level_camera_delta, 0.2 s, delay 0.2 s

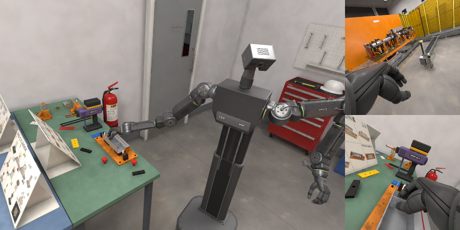R -361 933 1259, -42 90 -6, -57 -22 79, 1, tips 12 32 105, 21 45 106, 5 46 105, -8 36 47, -18 35 43. L 761 785 700, -34 91 -22, -9 20 98, 18, tips 12 -24 105, 17 -55 105, 3 -54 105, -10 -55 102, -23 -56 92. Base. Camera 1009, 5 49 87, 99 -10 0

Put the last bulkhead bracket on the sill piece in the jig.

R500500500500500500513t500493500i500507500m500506500r500500503l501498502 L500500500500500500501t500500500i500500501r500500500l500500500 B500500500
